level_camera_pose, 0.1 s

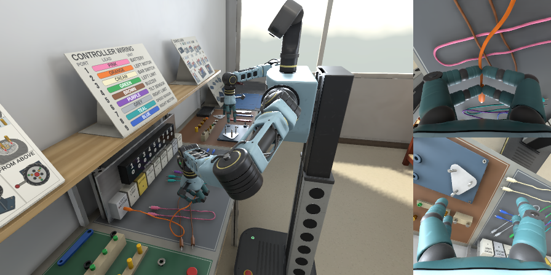R 118 482 1264, 0 100 0, 12 0 -99, 112, tips 19 -66 131, 19 66 131, -19 66 131, -19 -66 131. L -73 621 702, 1 100 5, -93 -1 36, 0, tips 19 7 109, 19 -8 109, -19 -7 109, -19 7 109. Base. Camera 660, -2 44 90, 100 4 0
R529621566500600500512500401112t500500500i500500500m500500500r500500500 L482655425501600505407499536000t500500500i500500500m500500500r500500500 B500500500

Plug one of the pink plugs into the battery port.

L491660422503600505412500548000t500490492i500514489m500513488r500487488
